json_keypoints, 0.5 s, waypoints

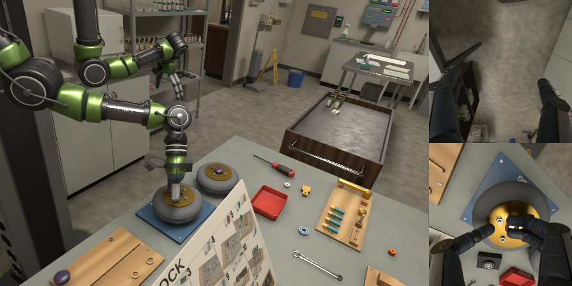R 539 74 80, 0 1 -100, -60 80 1, 17, tips 0 -17 129, 12 17 130, -12 17 130. L 167 551 193, 4 13 -99, -98 17 -1, 126, tips 0 75 145, 12 -74 147, -12 -74 147. Base. Camera 879 -457 648, -35 79 -50, 88 46 12
{"right": {"points": [539.4, 72.9, 200.3, 550.6, 59.5, 80.1, 528.3, 89.4, 80.5], "thumb": [0.0, -17.5, 129.4], "index": [11.5, 17.3, 130.4], "middle": [-11.5, 16.6, 130.2]}, "left": {"points": [162.6, 535.0, 311.8, 95.0, 563.5, 192.1, 238.9, 538.3, 193.9], "thumb": [0.0, 75.2, 145.4], "index": [11.5, -74.1, 146.5], "middle": [-11.5, -74.1, 146.5]}, "base": [0.0, 0.0, 0.000]}

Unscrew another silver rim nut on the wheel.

{"right": {"points": [534.0, 61.6, 201.2, 530.5, 51.8, 80.1, 553.5, 82.4, 83.1], "thumb": [0.0, -18.3, 129.3], "index": [11.5, 17.4, 130.3], "middle": [-11.5, 17.0, 130.4]}, "left": {"points": [162.4, 534.5, 312.0, 94.7, 563.0, 192.2, 238.6, 537.9, 194.1]}, "base": [0.1, -0.1, 0.000]}
